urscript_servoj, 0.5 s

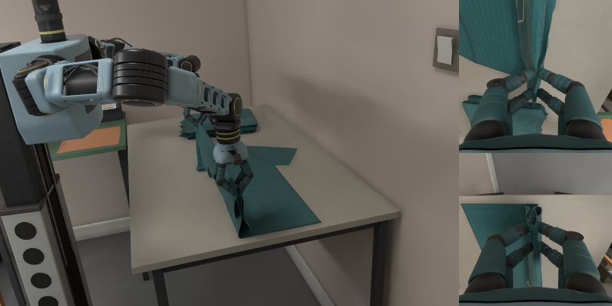R joints 102 41 -123 103 -87 63 53, 463 -175 141, 2 0 -100, -99 -11 -2, 0, tips 19 -10 129, 19 6 128, -19 8 129, -19 -9 129. L joints 17 83 -31 109 78 -78 29, 399 419 142, 2 1 -100, -99 -11 -2, 1, tips 19 10 128, 19 -7 128, -19 -9 129, -19 9 129. Torso joints 754. Base. Camera 374 -1155 643, 8 92 -38, 99 -12 -9
servoj([1.7789, 0.7122, -2.1385, 1.8031, -1.5248, 1.1056, 0.9305]) # right
rq_move(254) # right
set_thumb([0.019, -0.010, 0.129]) # right
set_index([0.019, 0.006, 0.128]) # right
set_middle([-0.019, 0.008, 0.129]) # right
set_ring([-0.019, -0.009, 0.129]) # right
servoj([0.2964, 1.4555, -0.5371, 1.9051, 1.3698, -1.3682, 0.5104]) # left
rq_move(253) # left
set_thumb([0.019, 0.010, 0.128]) # left
set_index([0.019, -0.007, 0.128]) # left
set_middle([-0.019, -0.009, 0.129]) # left
set_ring([-0.019, 0.009, 0.129]) # left
set_torso([0.754])
set_base([0.000, 0.000, 0.0000])

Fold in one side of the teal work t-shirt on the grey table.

servoj([1.7225, 0.7996, -2.2099, 2.0033, -1.7598, 1.0225, 1.1256]) # right
rq_move(255) # right
set_thumb([0.019, 0.015, 0.113]) # right
set_index([0.019, -0.028, 0.101]) # right
set_middle([-0.019, -0.028, 0.101]) # right
set_ring([-0.019, 0.028, 0.100]) # right
servoj([0.1317, 1.6922, -0.6723, 2.0703, 1.3729, -0.9974, 0.6206]) # left
rq_move(255) # left
set_thumb([0.019, -0.014, 0.113]) # left
set_index([0.019, 0.028, 0.101]) # left
set_middle([-0.019, 0.027, 0.101]) # left
set_ring([-0.019, -0.028, 0.101]) # left
